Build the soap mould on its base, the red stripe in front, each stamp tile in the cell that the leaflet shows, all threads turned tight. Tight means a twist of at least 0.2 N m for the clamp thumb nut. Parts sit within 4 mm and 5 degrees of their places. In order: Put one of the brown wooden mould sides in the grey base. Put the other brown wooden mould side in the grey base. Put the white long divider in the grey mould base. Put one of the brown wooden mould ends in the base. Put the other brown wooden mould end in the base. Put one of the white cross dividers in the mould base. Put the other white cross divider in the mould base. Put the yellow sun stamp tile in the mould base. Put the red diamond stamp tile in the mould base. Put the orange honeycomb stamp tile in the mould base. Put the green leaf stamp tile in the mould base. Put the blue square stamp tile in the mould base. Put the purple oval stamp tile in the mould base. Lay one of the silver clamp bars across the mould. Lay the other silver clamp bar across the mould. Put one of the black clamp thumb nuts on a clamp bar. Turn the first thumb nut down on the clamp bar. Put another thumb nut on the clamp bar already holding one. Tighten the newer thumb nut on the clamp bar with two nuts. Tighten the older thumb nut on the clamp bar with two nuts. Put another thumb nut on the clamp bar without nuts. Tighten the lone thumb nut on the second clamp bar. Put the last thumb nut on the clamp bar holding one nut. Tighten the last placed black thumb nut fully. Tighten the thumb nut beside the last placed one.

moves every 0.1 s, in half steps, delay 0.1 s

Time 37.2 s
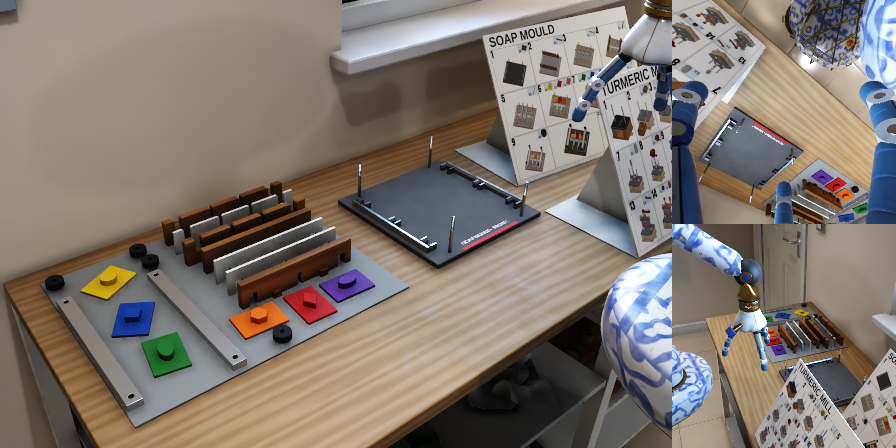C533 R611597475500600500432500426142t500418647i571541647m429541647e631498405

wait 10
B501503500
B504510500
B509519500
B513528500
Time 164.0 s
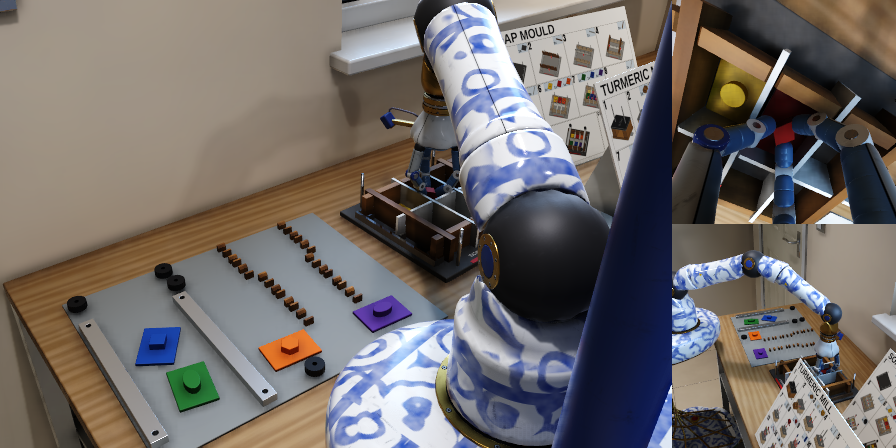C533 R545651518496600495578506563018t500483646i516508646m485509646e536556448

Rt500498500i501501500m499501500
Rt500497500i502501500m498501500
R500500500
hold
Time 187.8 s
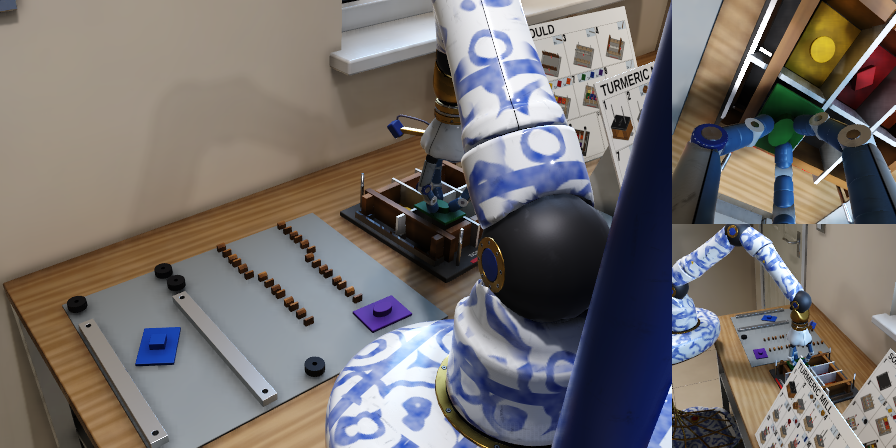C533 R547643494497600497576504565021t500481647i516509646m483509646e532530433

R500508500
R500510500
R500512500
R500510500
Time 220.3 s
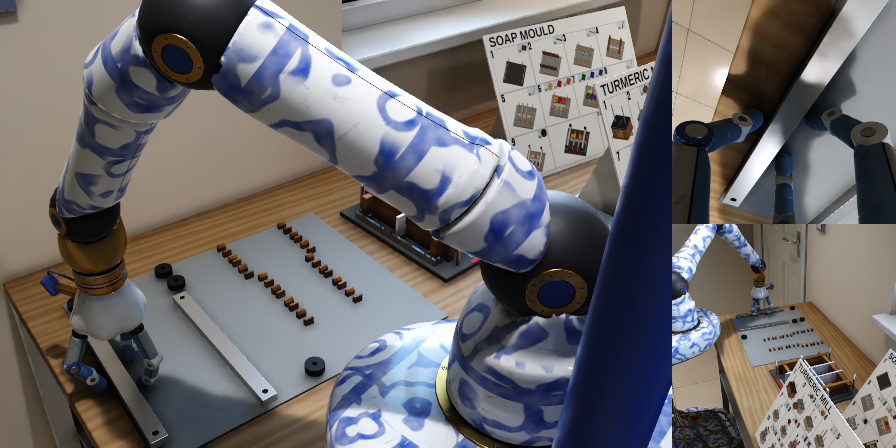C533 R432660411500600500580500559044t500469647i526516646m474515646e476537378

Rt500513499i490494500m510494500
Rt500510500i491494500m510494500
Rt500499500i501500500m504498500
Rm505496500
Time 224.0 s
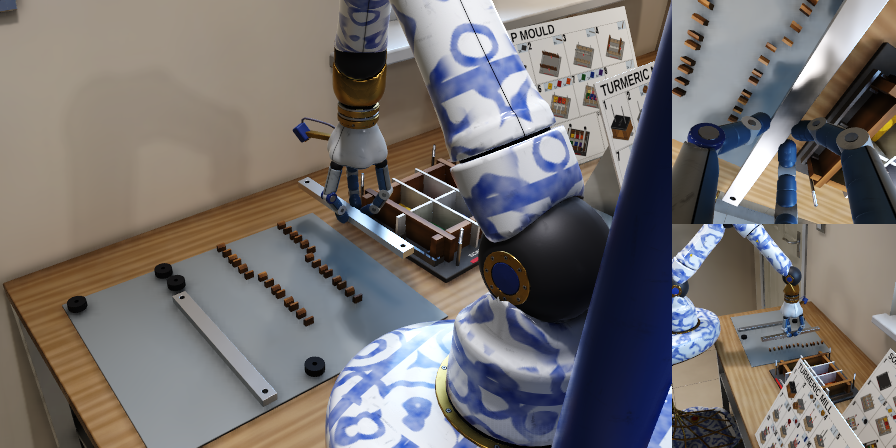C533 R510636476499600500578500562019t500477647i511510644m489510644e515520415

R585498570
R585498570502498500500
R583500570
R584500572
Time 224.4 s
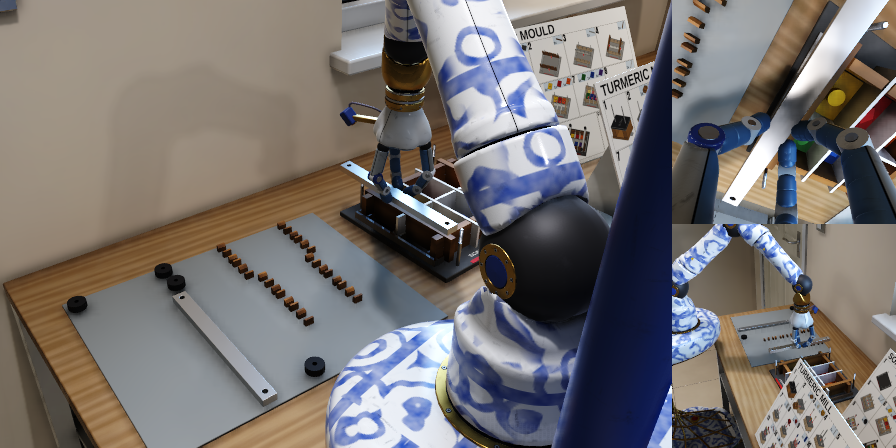C533 R530636493499600500578500563019t500477647i511510644m489510644e522525425

R586500572
R586498572500498500500
R585498570
R585500570
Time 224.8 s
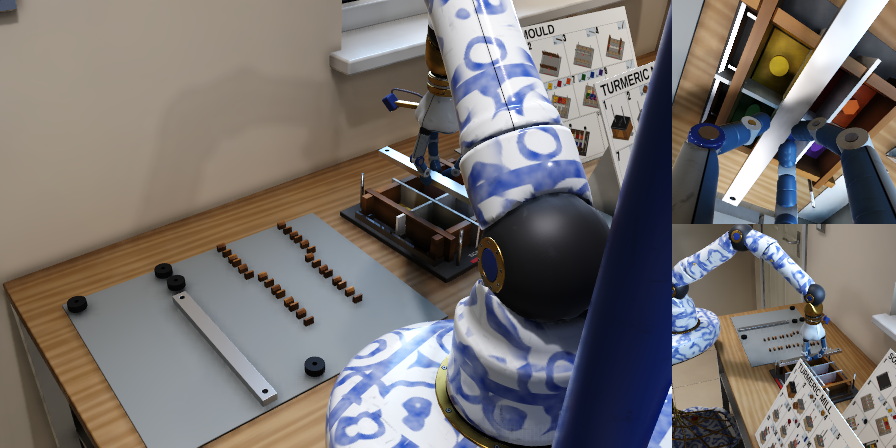C533 R548636508499600499577501564019t500477647i511510644m489510644e532534436

R583500570
R577500565504498500500
R568500556
R548504539
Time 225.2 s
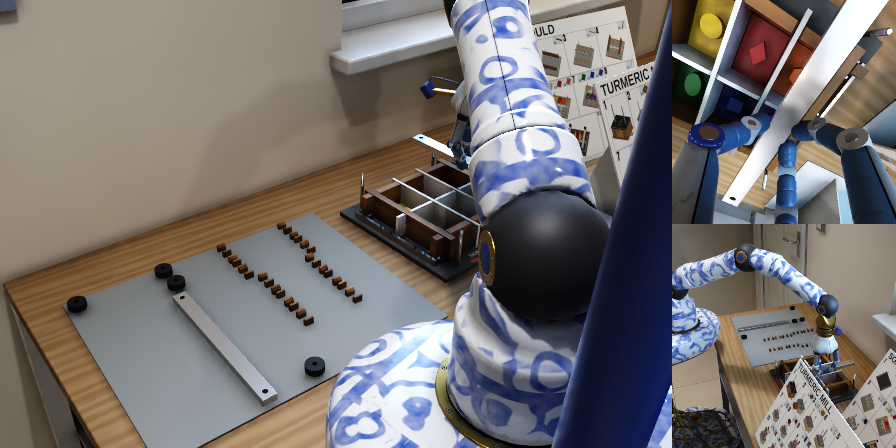C533 R565636522499600500576500565019t500477647i511510644m489510644e543548446

R529510525
R511506513
hold
hold
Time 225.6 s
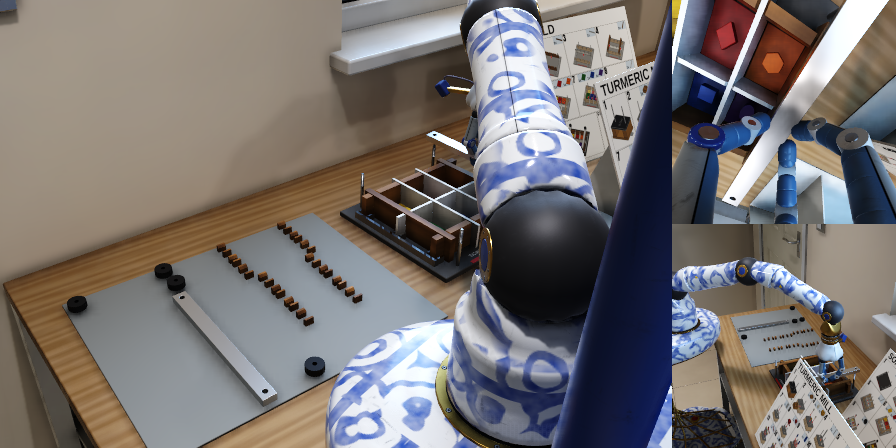C533 R570638526500600501576500565019t500477647i511510644m489510644e550558449

hold
hold
hold
R500500500498500500500
R500500500496500502500
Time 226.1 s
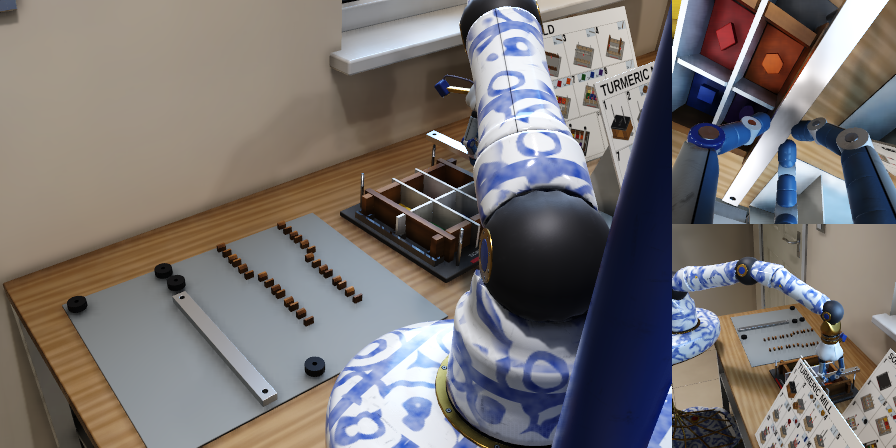C533 R570638526500600501576500565019t500477647i511510644m489510644e550557449

R502502500
R502502500496500502500
R500500498496500502500
R500500500496500504500
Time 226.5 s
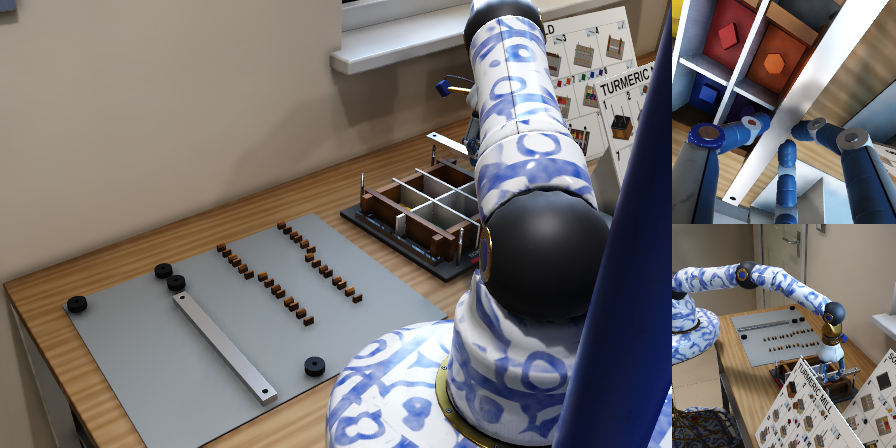C533 R570638526498600498576503565019t500477647i511510644m489510644e551560450

R500500500
R502502500498500502500
R500504498496500502500
R500506500
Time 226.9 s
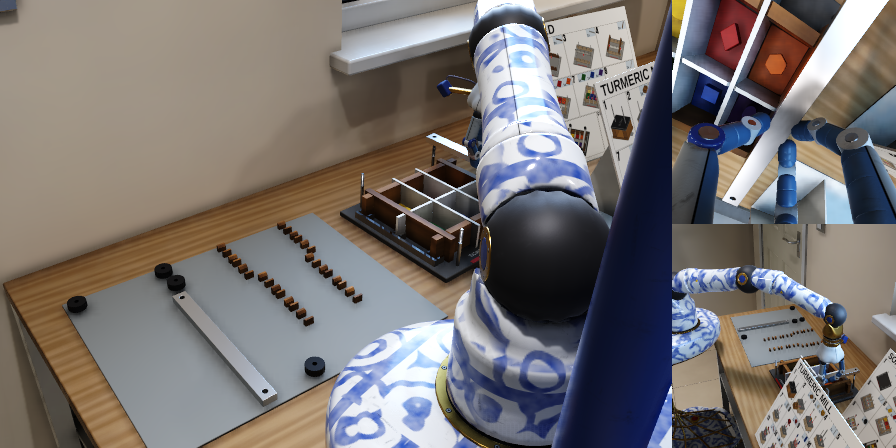C533 R570639526496600496576506565019t500477647i511510644m489510644e553563450

R502508500
R502510500
R500510500
R500510500
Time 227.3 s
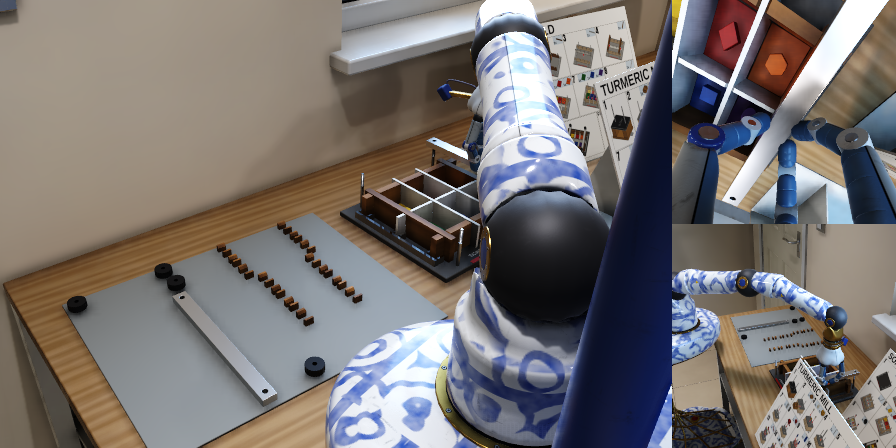C533 R571641526495600495576507564019t500477647i511510644m489510644e554566451

R500510498
R500510500
R500510500
R500510500
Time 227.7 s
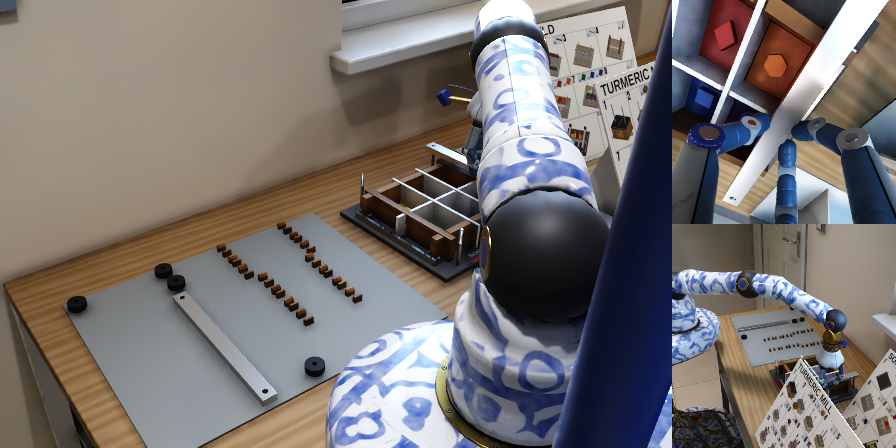C533 R570644526495600495576507564019t500477647i511510644m489510644e554567451

R500510500
R500510500
R500510498
R500508498
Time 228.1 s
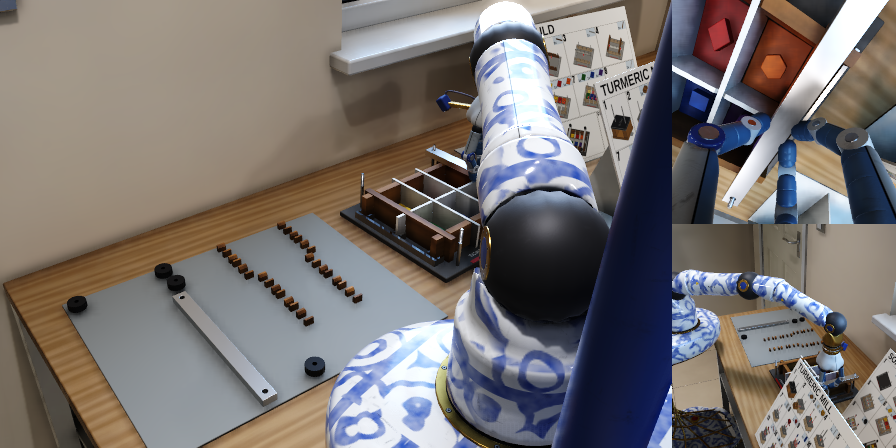C533 R571646526496600495576507564019t500477647i511510644m489510644e554569451

R500506500
hold
R500498500
hold
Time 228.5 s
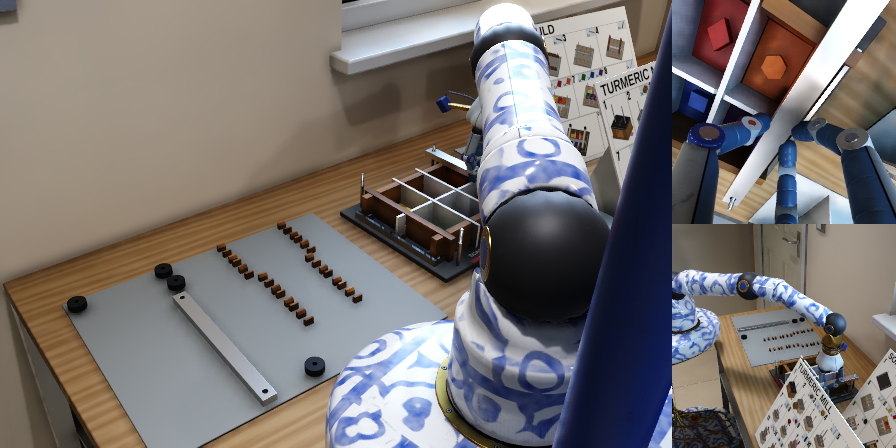C533 R570646526495600495576507564019t500478647i510510644m489511644e555569452

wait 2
R500500500
hold
Ri496494497
Rt500508497i499496499m501496499
Rt500501498i507500501m493500501
Rt500494499i514504502m487504502
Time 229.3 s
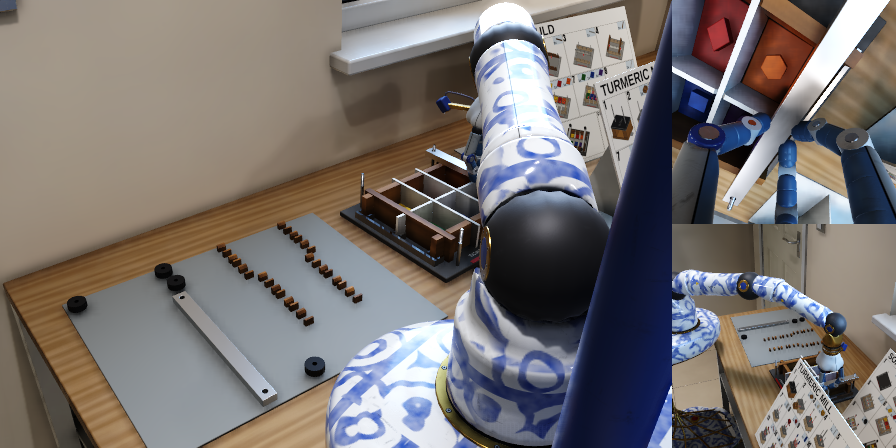C533 R570646526495600495576507564019t500477647i510511644m489511644e554569451

Rt500493499i515505502m486504502
Rt500493500i513504502m487504502
Rt500497500i506502501m495502501
Ri501500500
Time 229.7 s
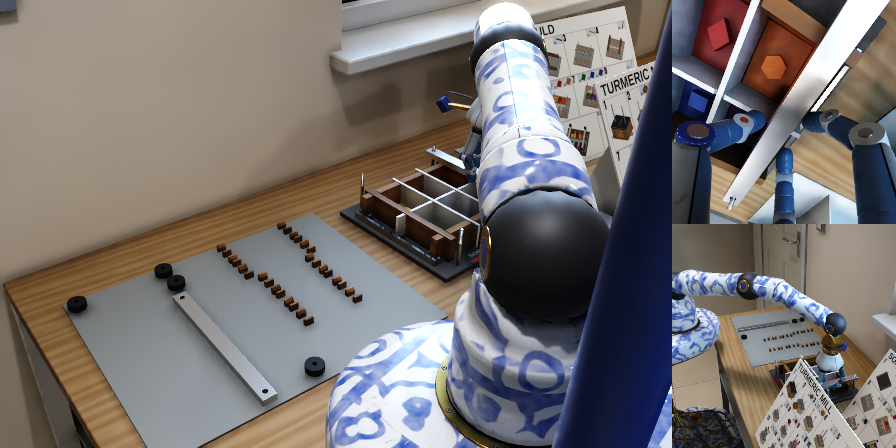C533 R570646526495600495576507564042t500470646i525515646m475514646e554569451

Ri499500500m501500500
R500488500
R498472498
R487454487
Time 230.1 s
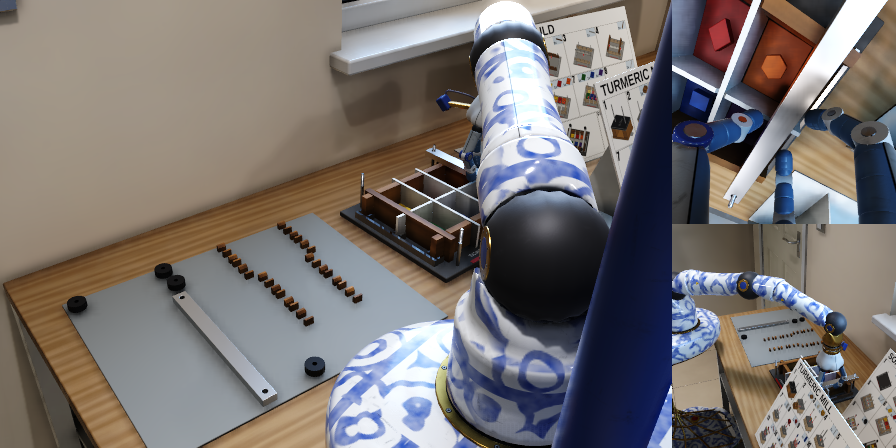C533 R570645526495600495576507564044t500469646i526515646m474515647e554568451

R469446471
R447458451
R429480435500502498500
R418494426
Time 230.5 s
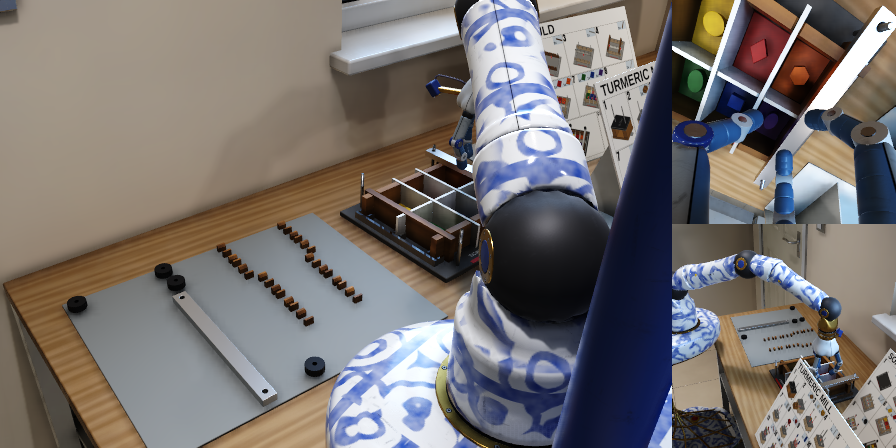C533 R564637521495600496576506564044t500469646i526515646m474515647e547552447

R416496422
R418498422500500500500
R418500424
R418500424500502498500
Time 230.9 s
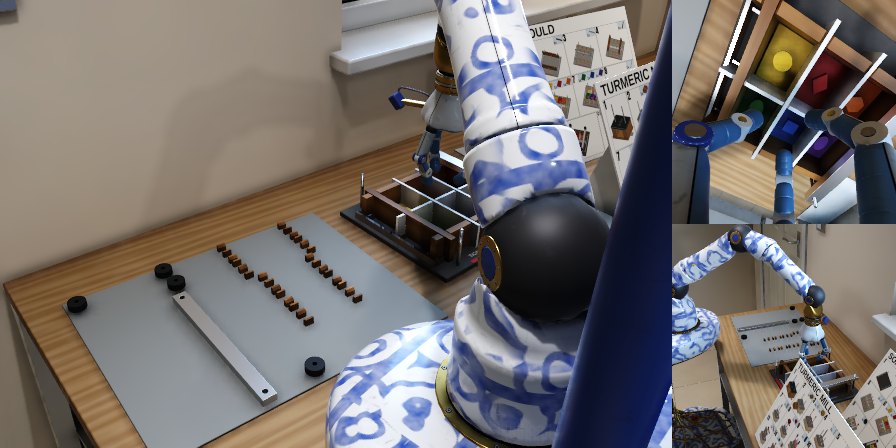C533 R547636505496600497577505564044t500469646i526515646m474515647e535534437

R418498424
R416498424
R416498424
R418500424500500498500
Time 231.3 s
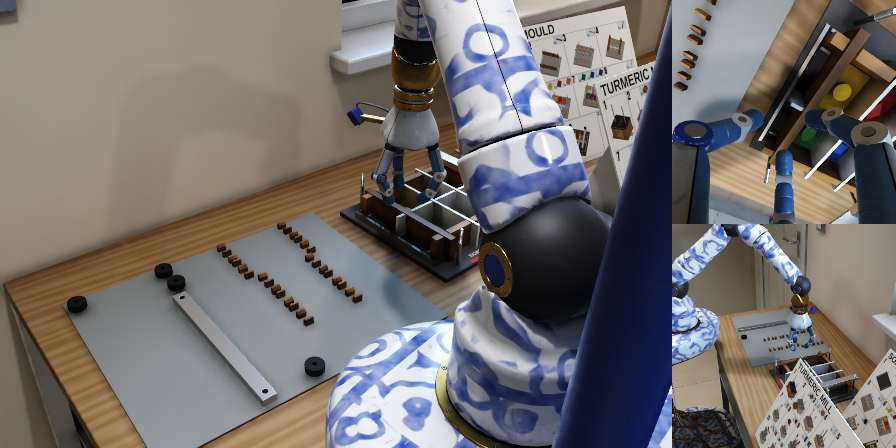C533 R528636487497600498577504563044t500469646i526515646m474515647e525524426

R418500424500502498500
R416500424
R418498424500502500500
R418500424
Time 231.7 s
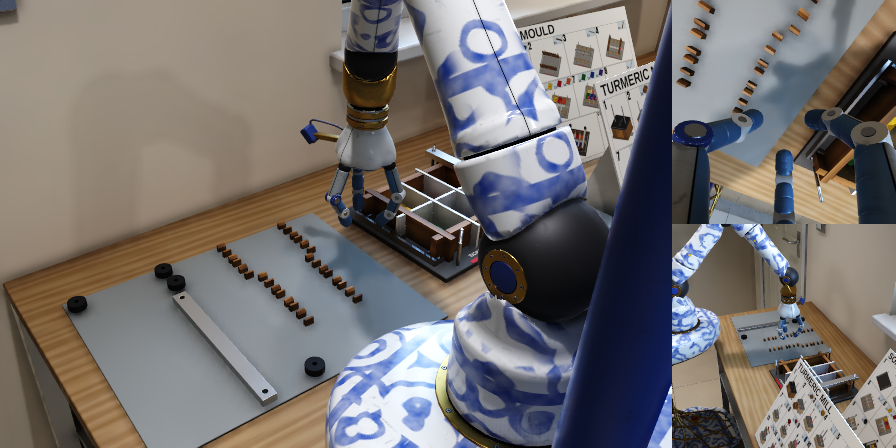C533 R510636471498600498578503562044t500469646i526515646m474515647e518518414

R418500424
R418502424500500498500
R418506424
R418514424500502500500
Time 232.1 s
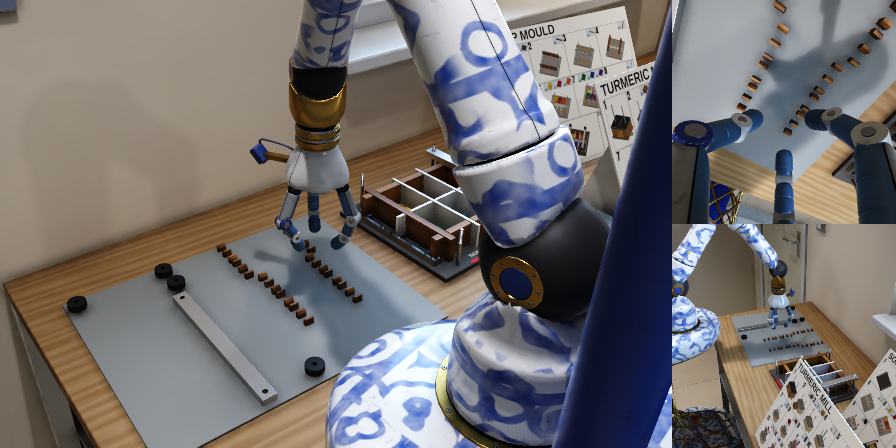C533 R493636455499600499578501562044t500469646i526515646m474515647e511514404

R420522428500502500500
R422532427
R423538429500500500500
R431542436
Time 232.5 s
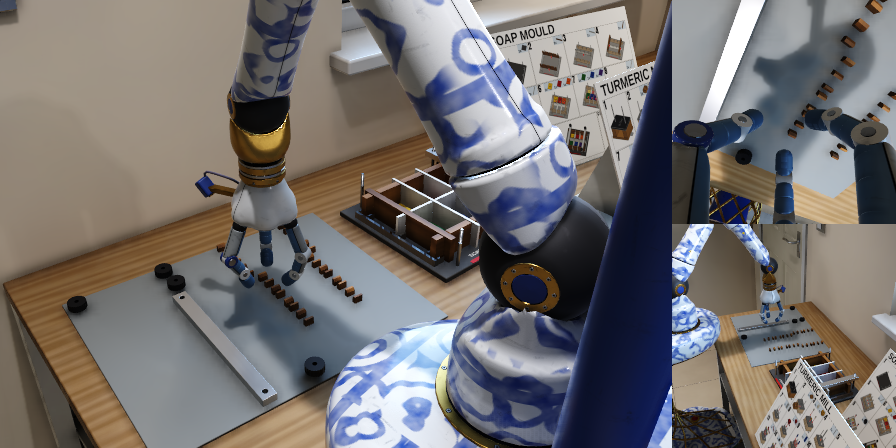C533 R476642439499600499579501561044t500469646i526515646m474515647e503515396

R440542446502500500500
R456536458
R469526471
R484514485
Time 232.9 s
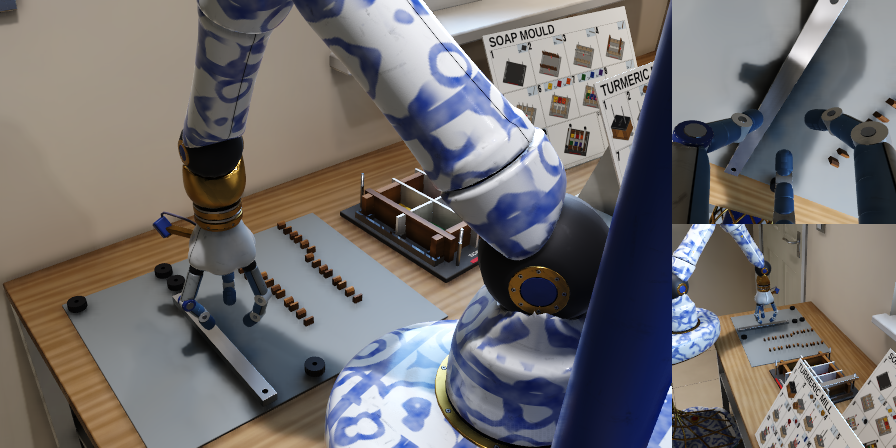C533 R465650429500600500579500561044t500469646i526515646m474515647e494521391

R493504495
hold
hold
R502510500
R502522500
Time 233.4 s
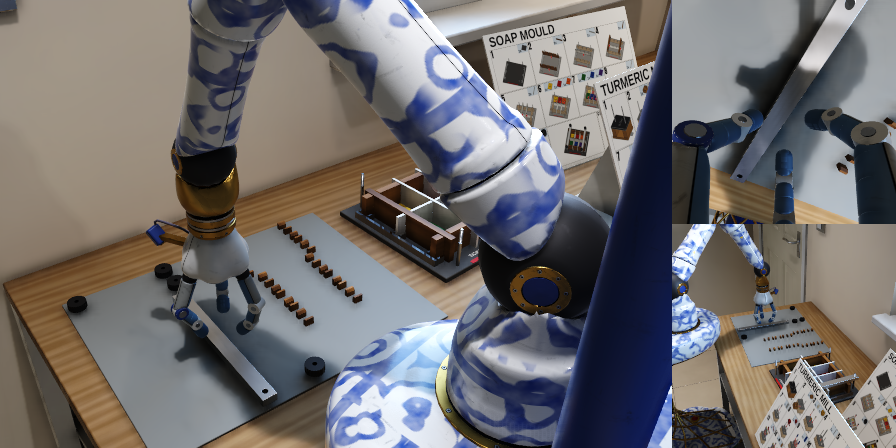C533 R463651428500600500579500561044t500469646i526515646m474515647e492522390

R500528500
R500526500500502500500
R500526500
R500524500
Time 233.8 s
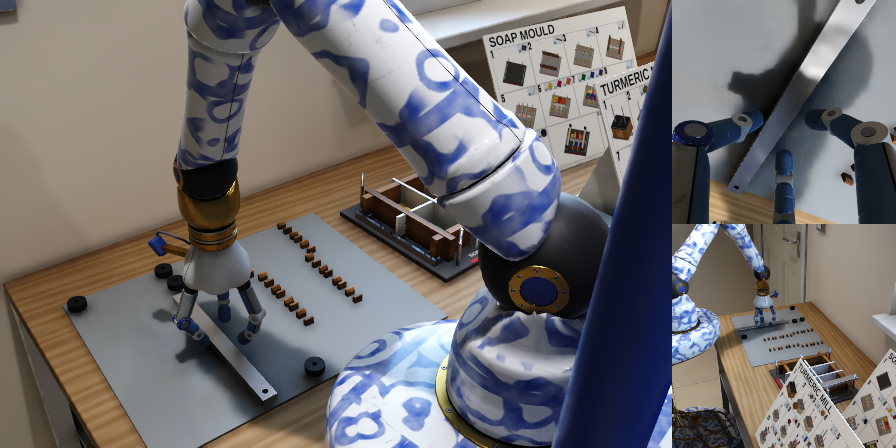C533 R463656427500600500579500561044t500469646i526515646m474515647e490525392

R498516500
R498508498
hold
Ri501500500
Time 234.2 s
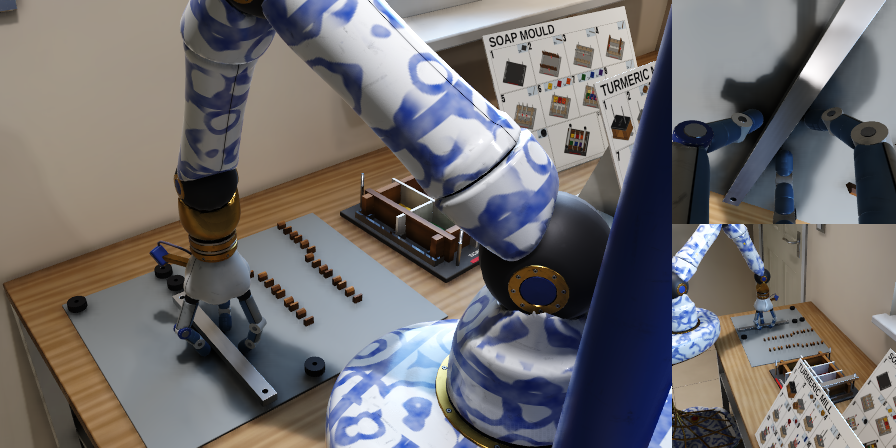C533 R463660427500600500580500560044t500469646i526516646m474516646e488527393

R500504500t500505500i496497500m504497500
Rt500511500i491494500m509494500
Rt500512500i490494500m510493500
Rt500502500i498499500m502498500
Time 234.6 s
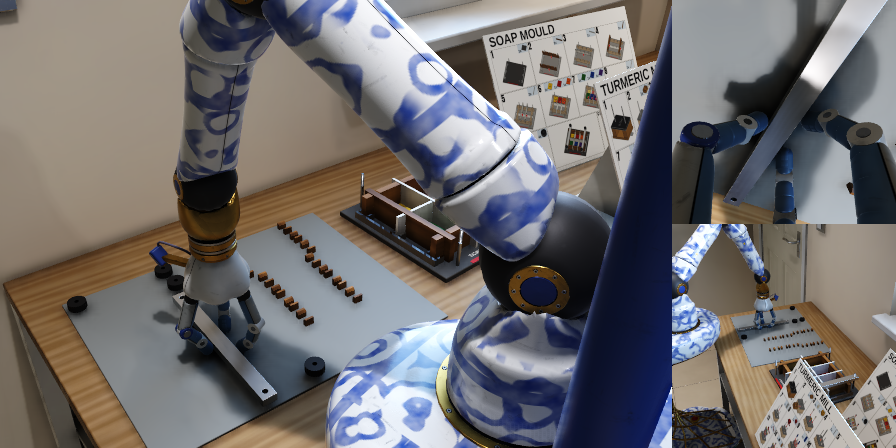C533 R463660427500600500580500560032t500476647i521513646m479513647e488527393

Rt500502498i497497498m503498498
Rt500506497i494495496m506495496
Rt500508497i492494496m508494496
Rt500507497i494494497
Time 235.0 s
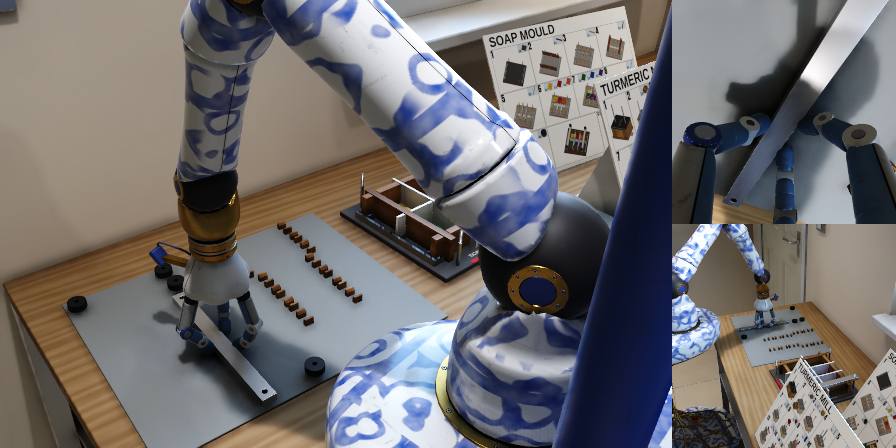C533 R463660427500600500580500560027t500477646i517511645m482512645e488527394

Rt500508497m505494498
Ri497494498m503494498
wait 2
R502486500t500509497i498493498m502494498
R502468500
